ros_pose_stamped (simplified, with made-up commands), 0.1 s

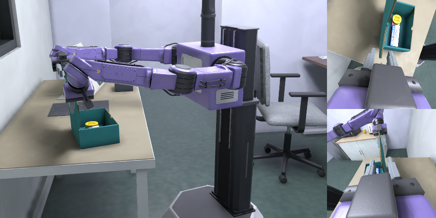R 657 -100 264, 1 98 -21, 100 -2 -2, 36. L 660 158 184, -4 -61 -79, -100 3 2, 36. Base. Camera 855 1446 585, -36 -88 -31, -92 38 -2
right_pose: {position: {x: 0.6567, y: -0.0996, z: 0.2644}, orientation: {x: -0.558, y: -0.541, z: -0.444, w: 0.446}}
right_gripper: {position: 0.0360}
left_pose: {position: {x: 0.6605, y: 0.1583, z: 0.1843}, orientation: {x: 0.662, y: -0.676, z: 0.218, w: 0.240}}
left_gripper: {position: 0.0359}
base: {forward: 0.0000, left: 0.0000, turn_left: 0.000}

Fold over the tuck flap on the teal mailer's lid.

right_pose: {position: {x: 0.6570, y: -0.0980, z: 0.2638}, orientation: {x: -0.560, y: -0.538, z: -0.446, w: 0.445}}
right_gripper: {position: 0.0000}
left_pose: {position: {x: 0.6607, y: 0.1564, z: 0.1823}, orientation: {x: 0.663, y: -0.675, z: 0.218, w: 0.240}}
left_gripper: {position: 0.0000}
